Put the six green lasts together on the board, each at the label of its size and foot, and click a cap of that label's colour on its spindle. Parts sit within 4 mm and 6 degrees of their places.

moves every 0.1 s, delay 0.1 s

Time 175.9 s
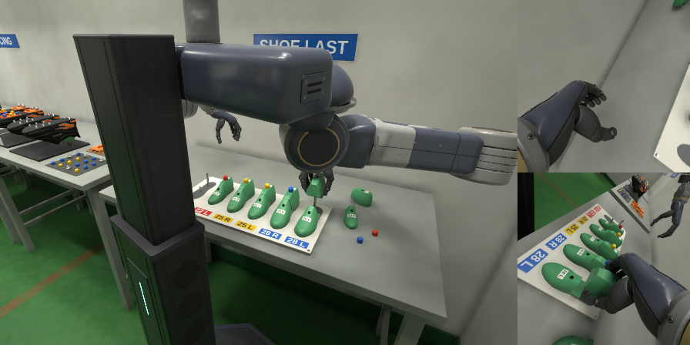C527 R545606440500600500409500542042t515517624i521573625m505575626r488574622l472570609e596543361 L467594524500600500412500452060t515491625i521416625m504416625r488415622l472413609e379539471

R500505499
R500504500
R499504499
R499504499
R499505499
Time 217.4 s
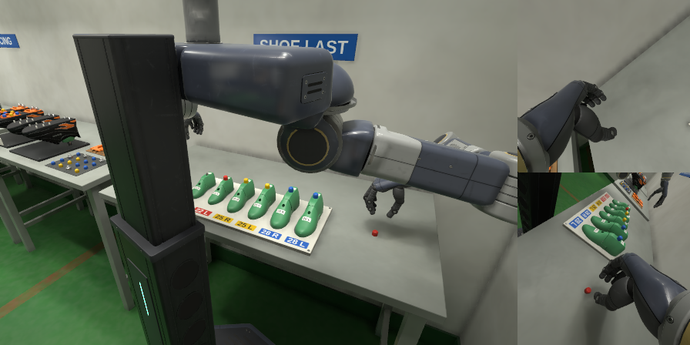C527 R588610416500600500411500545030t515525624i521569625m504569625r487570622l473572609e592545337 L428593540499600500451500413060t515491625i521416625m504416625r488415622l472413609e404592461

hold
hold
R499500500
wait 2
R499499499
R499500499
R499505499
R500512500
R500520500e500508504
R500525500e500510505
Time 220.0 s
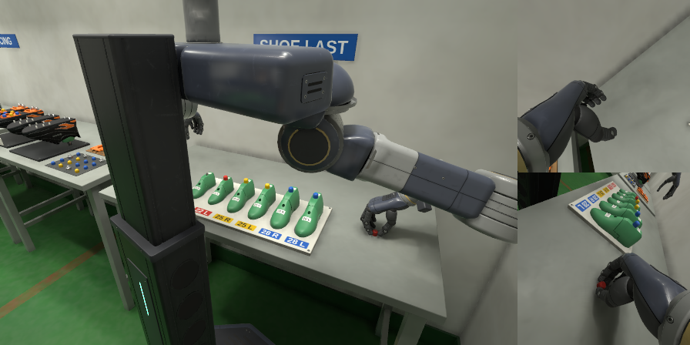C527 R588629417500600500411500545011t516535623i521561625m504561625r487557622l472558609e591554340 L428593540499600500451500413060t515491625i521416625m504416625r488415622l472413609e404592461

Rt500506499
R500498500m500498499
R500489499t501508498i500495499m500497499r500499500
R499478499i500494499l500499500
R499466499t501509497i500493498r500499500e503481496
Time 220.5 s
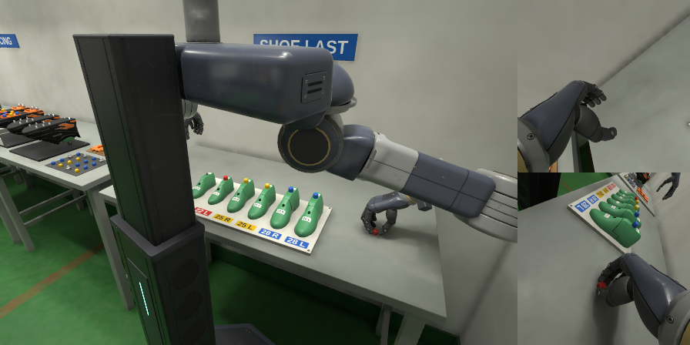C527 R588627417500600500411500545010t515535624i521560625m504560625r487556622l472558609e591553339 L428593540499600500451500413060t515491625i521416625m504416625r488415622l472413609e404592461

R498457500m500496499r500499500e504474496
R490454504t501510497
R479457510i500493498
R465468518t501511497e504484506
R454480524t501512496i499492497m500496498e507487516
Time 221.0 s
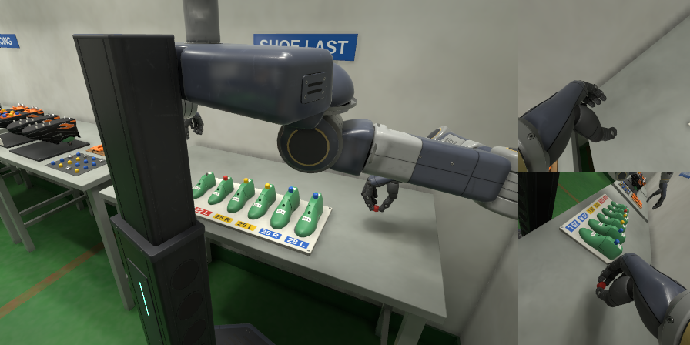C527 R584605419500600500411500546009t515535624i521559625m504560625r487555622l472557609e592542337 L428593540499600500451500413060t515491625i521416625m504416625r488415622l472413609e404592461

R449491527t501512496r500499500l500499500e508493523
R446497527m500495498e508498527
R446499527e508497532
R446500527e507498538 Le501499499
R446499528e505497545
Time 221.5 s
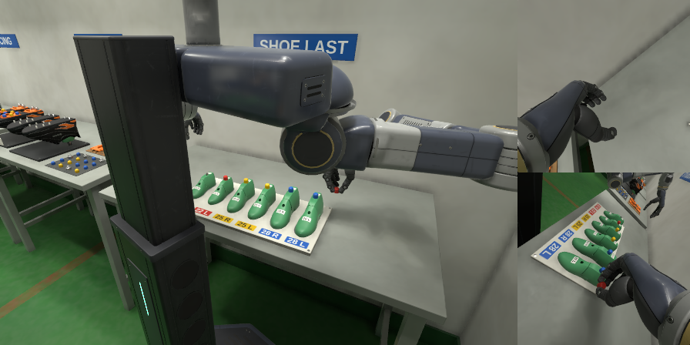C527 R556600433500600500411501545009t515535624i521559625m503559625r487554622l472556609e596538350 L428594540499600500451499413060t515491625i521416625m504416625r488415622l472413609e404593462

R446500528e503496548
R447501527500501500500e499495551
R447500528e495494555
R446499528e489493558
R446499527e483495558
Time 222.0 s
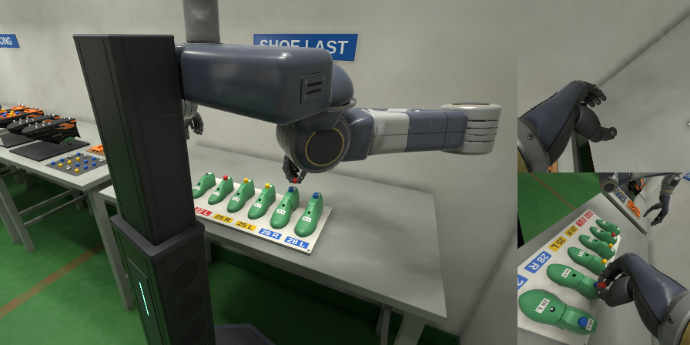C527 R526600448501600499411501546009t515536624i521559625m503559625r487554622l472556609e595534378 L428593540499600500451500413060t515491625i521416625m504416625r488415622l472413609e404592461

R447500527e479494555
R447500527e472495555
R447499527e467495552
R447499527501500501500e463497548
R447499527e460501544
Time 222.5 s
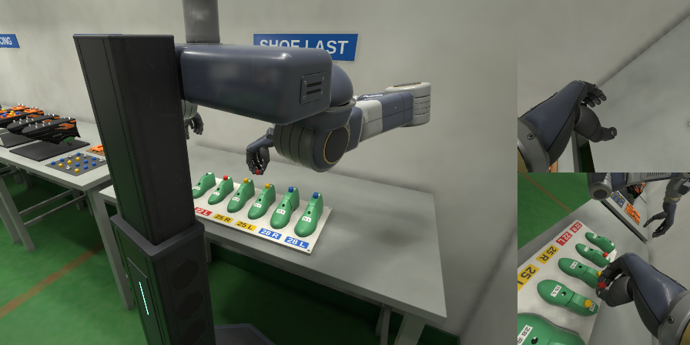C527 R496600463501600499411501546009t515536624i521559625m503559625r487554622l472556609e581531409 L427594540499600500451500413060t515491625i521416625m504416625r488415622l472413609e404592462

R447499527e457501540
R447500527e454505536
R448502527e452508531
R449507526e450511527
R453512524e451513521
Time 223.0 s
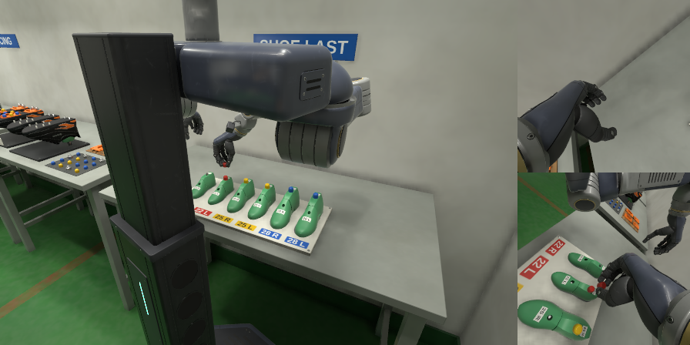C527 R466600478500600499411501546009t515536624i521559625m503559625r487554622l472556609e556532430 L428594540499600500451500413060t515491625i521416625m504416625r488415622l472413609e404592461

R467516517e463515513
R482519509
R493515504
R498510501
R500505499
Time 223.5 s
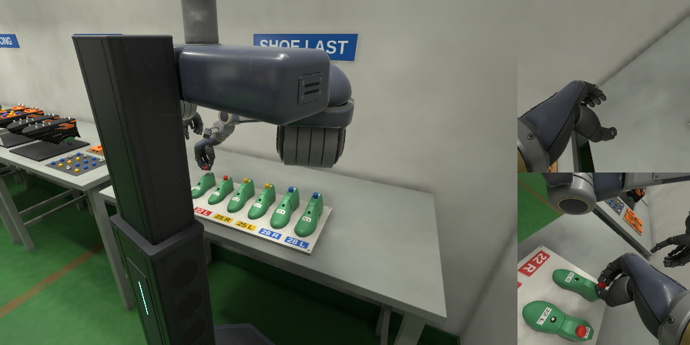C527 R450608486500600499411501546009t515536624i521559625m503559625r487554622l472556609e538539436 L427594540499600500451500413060t515491625i521416625m504416625r488415622l472413609e404592462

hold
hold
hold
Rt500512496m501495498
hold
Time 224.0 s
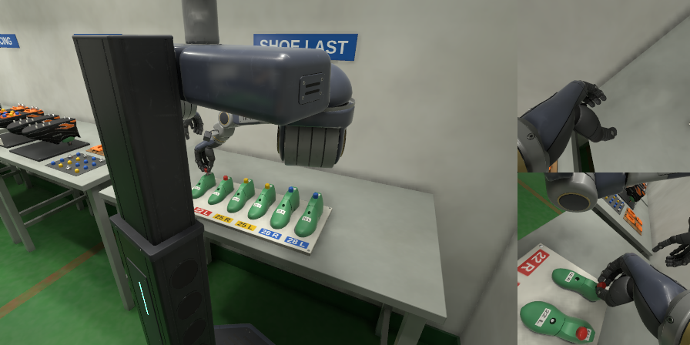C527 R450610486500600500411500546009t515536624i521559625m503559625r487554622l472556609e538540436 L427594540499600500451500413060t515491625i521416625m504416625r488415622l472413609e404592461

hold
hold
R501500498
hold
hold
R500499498
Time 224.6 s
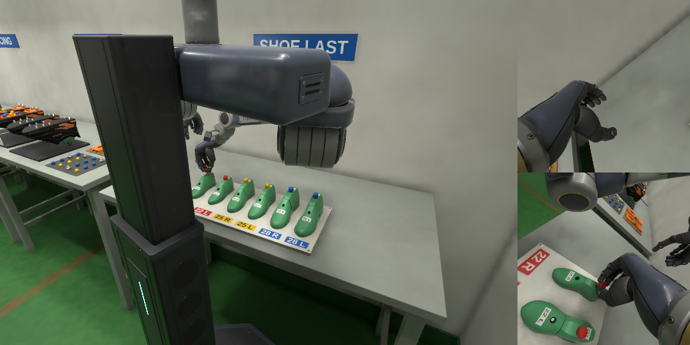C527 R450610486500600500411500546009t515535624i521559625m504559625r487554622l472556609e538540436 L428594540499600500451500413060t515491625i521416625m504416625r488415622l472413609e404592461

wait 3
R499500498
R499502498
R499504498
R500504499
R500504499
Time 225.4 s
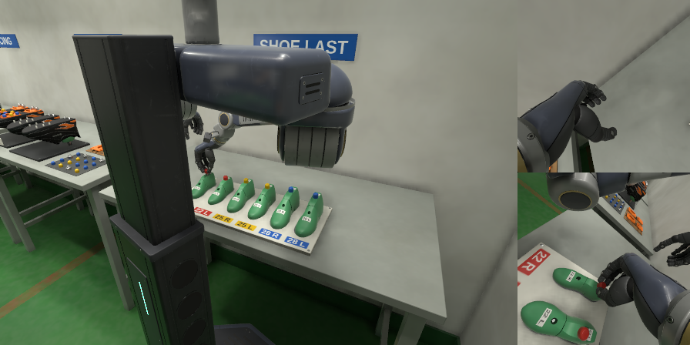C527 R450611486500600500411500546009t515535624i521559625m504559625r487554622l472556609e538541436 L428594540499600500451500413060t515491625i521416625m504416625r488415622l472413609e404592461

R500503499
hold
R500500498
hold
hold
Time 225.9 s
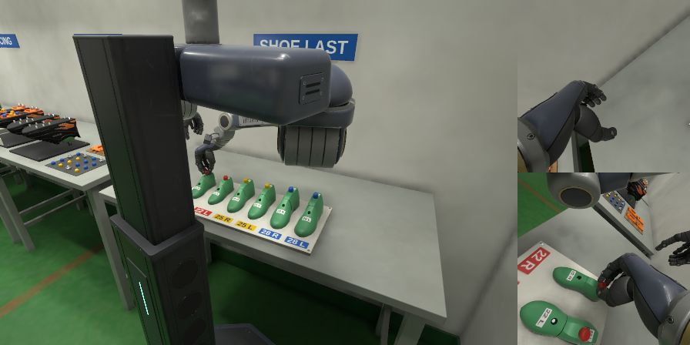C527 R450612486500600500411500546009t515536624i521559625m504559625r487554622l472556609e538542436 L428594540499600500451500413060t515491625i521416625m504416625r488415622l472413609e404592461

R500500498t500506498i500496499m500497499
Rt501500500i500499500m500499500
Rt500499500i500502500m500502500r500502500l500502500
R500498498t500498500i500503500m500503500r500503500l500503500
R500495498t500497500i500504500m500504500r500505500l500505500
R500492499t500495500i500505500m500505500r500509500l500508500
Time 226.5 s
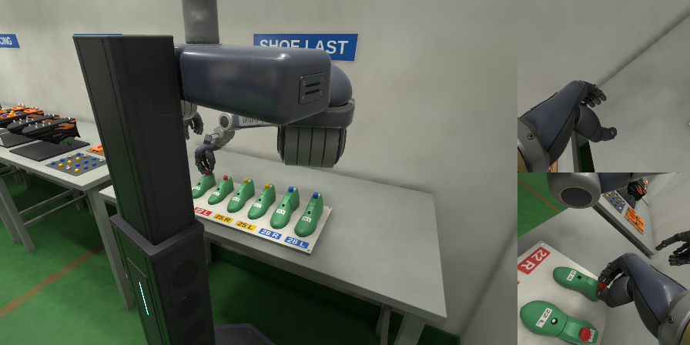C527 R450613486500600500411500546012t515533624i521560625m504561625r487555622l472557609e538542436 L428594540499600500451500413060t515491625i521416625m504416625r488415622l472413609e404592461

R499490500t500495500i500504500r500509500l500508500
R497490501i500503500r500508500l500508500
R492492504
R489496507e485498503
R490500506t501499501
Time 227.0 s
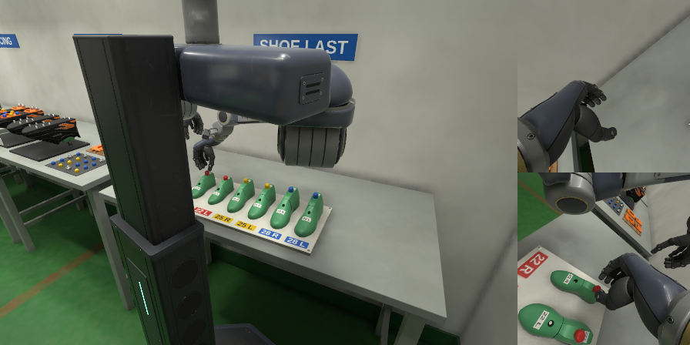C527 R448608487500600500411500546023t514528624i521566625m504566625r487567622l472568609e536540436 L428594540499600500451500413060t515491625i521416625m504416625r488415622l472413609e404592461

R493502504
R497507501
R500511499
R501514498
R501519498t499500500
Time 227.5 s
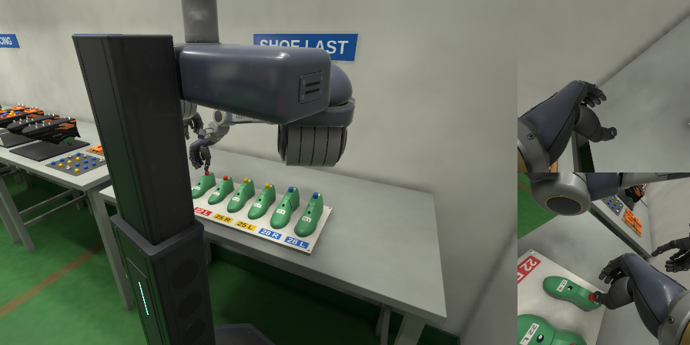C527 R445609490500600500411500546025t516527625i521567625m504566625r487567622l472569609e531541437 L428593540499600500451500413060t515491625i521416625m504416625r488415622l472413609e404592461

R501519498
hold
hold
hold
R502508497
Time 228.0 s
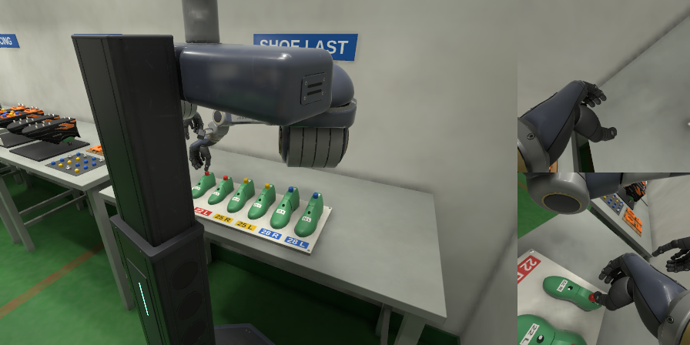C527 R445610490500600499411501546026t515526624i521567625m504566625r487567622l472569609e530542437 L428593540499600500451500413060t515491625i521416625m504416625r488415622l472413609e404592461

R502496497t499496501i500505500m500506500r500505500l501506500
R501477498501501501500t499484501i500514500m500514500r501512500l501513500e507484500
R501458497502503501500t500477500i500519500m500518500r500519500l500519500e509472500
R503450492501505501500t500484499m500514500r500514500e511467498
R505450487500507501500t501493499r500509500e512465496
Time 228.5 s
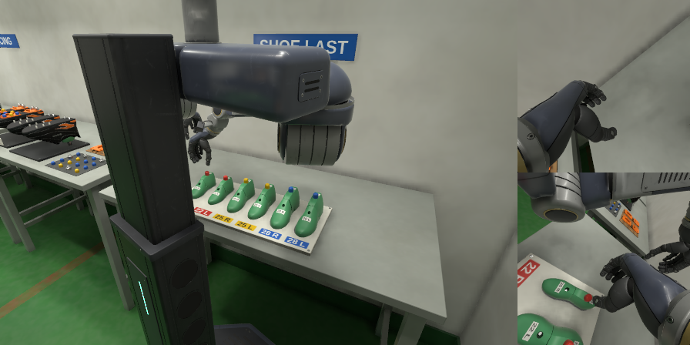C527 R445603490501600499412501547043t514518625i521576626m504576625r488575622l473578609e533535437 L427594541499600500451499413060t515491625i521416625m504416625r488415622l472413609e404592461

R509451482500511500500e515458492
R513456475500515500500e518454487
R518466466500517500500e520455483
R523476457500518500500e526468481
R526485451500518500500e529486483
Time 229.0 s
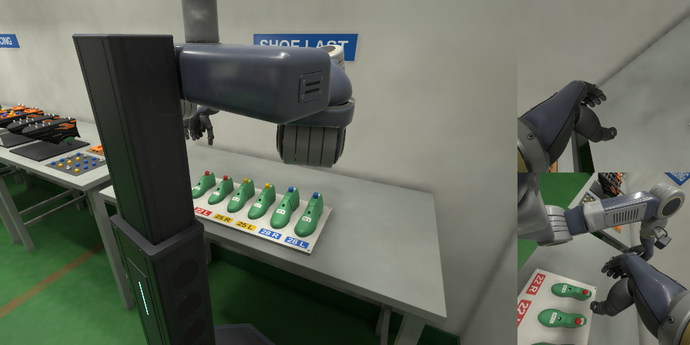C527 R451577479500600500425500566065t515507624i521586625m504586625r488588622l472589609e543512431 L427594540499600500451500413060t515491625i521416625m504416625r488415622l472413609e404592461

R525491451499518500500e528501488
R521495460499514500500e521509493
R515496470500510500500e515509496
R509498480e508505497
R505498488499502500500e504499497
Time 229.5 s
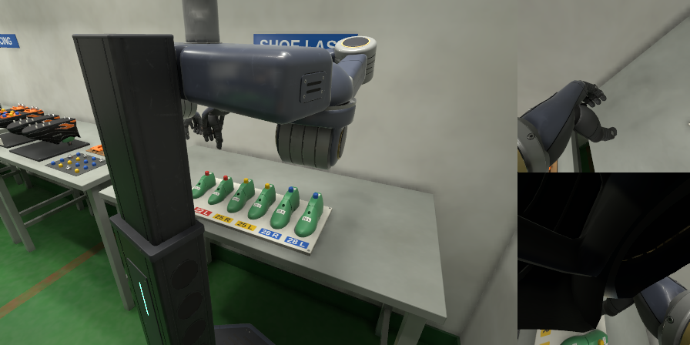C527 R464572457500600501447499585065t515507624i521586625m504586625r488588622l472589609e556510425 L428593540499600500451500413060t515491625i521416625m504416625r488415622l472413609e404592461

R502499494
hold
R500500498
hold
hold
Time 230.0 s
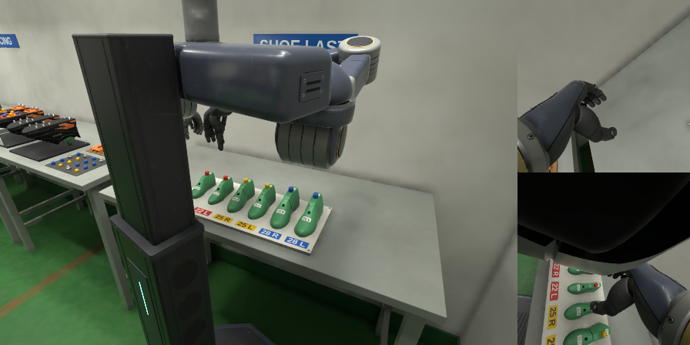C527 R466571454500600500448500586065t515507624i521586625m504586625r488588622l472589609e558510424 L428594540499600500451500413060t515491625i521416625m504416625r488415622l472413609e404592461

hold
hold
hold
hold
hold
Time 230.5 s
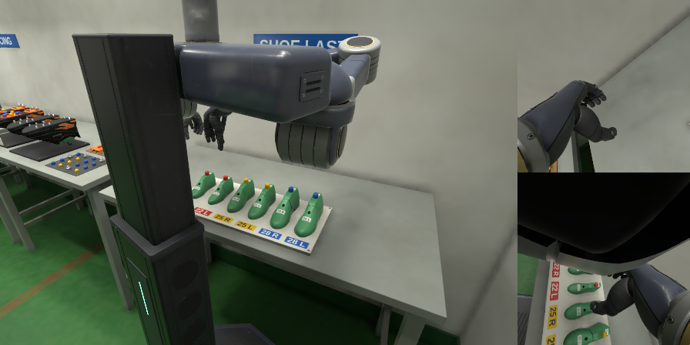C527 R465571454500600500448500586065t515507624i521586625m504586625r488588622l472589609e557510424 L428594540499600500451500413060t515491625i521416625m504416625r488415622l472413609e404592461

hold
hold
hold
hold
hold
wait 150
done
